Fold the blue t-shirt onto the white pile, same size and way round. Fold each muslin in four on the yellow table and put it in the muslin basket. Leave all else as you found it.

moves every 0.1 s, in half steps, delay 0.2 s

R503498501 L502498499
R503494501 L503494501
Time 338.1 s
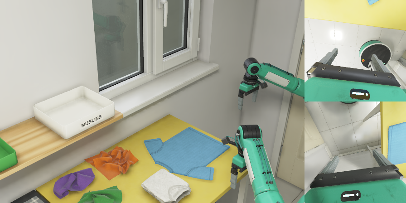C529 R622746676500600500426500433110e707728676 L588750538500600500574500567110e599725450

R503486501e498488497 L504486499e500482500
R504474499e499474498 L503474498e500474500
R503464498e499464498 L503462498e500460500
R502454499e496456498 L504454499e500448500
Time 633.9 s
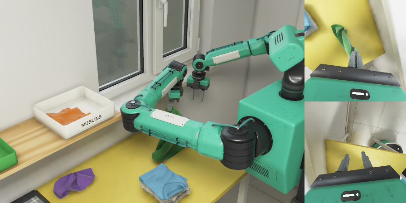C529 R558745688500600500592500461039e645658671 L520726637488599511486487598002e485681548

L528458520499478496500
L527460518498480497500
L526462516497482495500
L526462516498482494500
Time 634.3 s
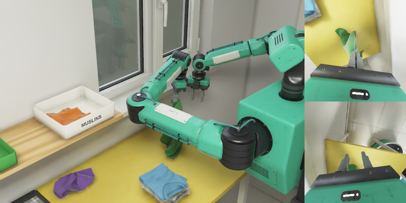C529 R558745689500600500592500461039e645658671 L527717642492599508470490595002e491677555

L523462516499480496500
L522464514498482497500
L523466513498484497500
L523466513499482498500e526476521
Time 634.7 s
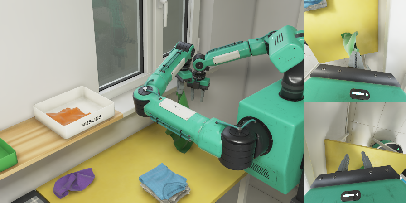C529 R559745689500600500592500461039e645658671 L532709647495600505456494590002e496673561

L521468512499484498500
L520470511499486496500
L518470509499486496500
L518472509498486497500e525474519
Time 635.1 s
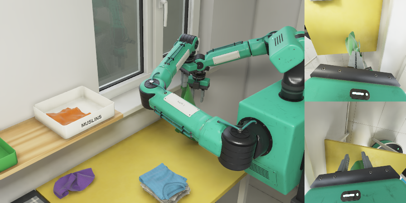C529 R559745689500600500592500461039e645659671 L537702650496600502445496584002e502668566

L517474510499486498500e522460511
L516476509501488497500
L513478505501490497500
L506484501499494498500
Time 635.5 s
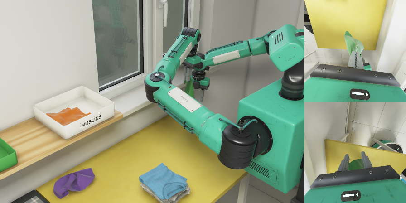C529 R558745689500600500592500461039e645658671 L541697653499600500436499577002e507662569

hold
hold
hold
hold
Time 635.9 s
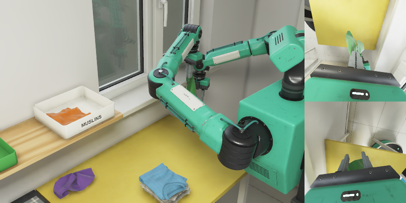C529 R559745689500600500592500461039e645658671 L543694654500600499433500574002e509660570

hold
L499500496
hold
L499498496
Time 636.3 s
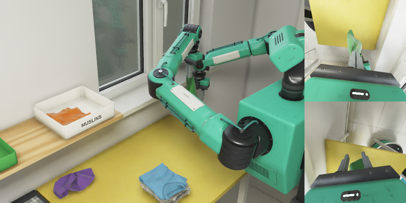C529 R559745689500600500592500461039e645658671 L543694654500600500433500574002e509660570

hold
hold
hold
hold
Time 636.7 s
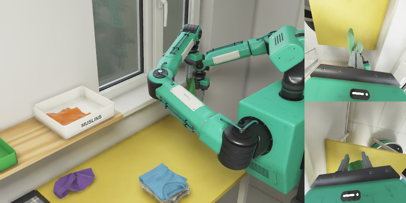C529 R559745689500600500592500461039e645658671 L543694654500600500433500574002e509660570

hold
hold
hold
hold
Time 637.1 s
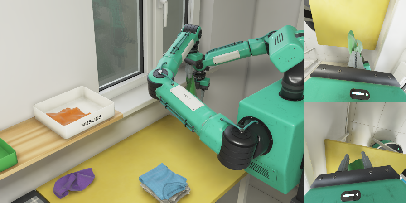C529 R559745689500600500592500461039e645658671 L543694654500600500433500574002e509660570

hold
hold
hold
hold
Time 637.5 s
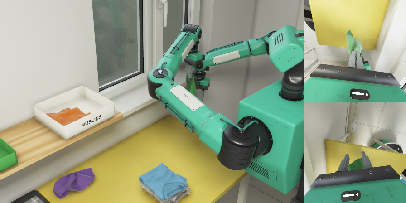C529 R559745689500600500592500461039e645658671 L543694654500600500433500574002e509660570

hold
hold
hold
hold
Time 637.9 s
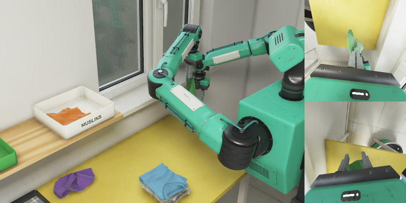C529 R559745689500600500592500461039e645658671 L543694654500600500433500574002e509660570

hold
hold
hold
hold
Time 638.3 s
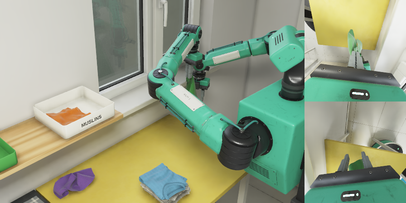C529 R559745689500600500592500461039e645658671 L543694654500600500433500574002e509660570

hold
hold
L498494497500508500500
L493492497500516500500
L492490498500520500500
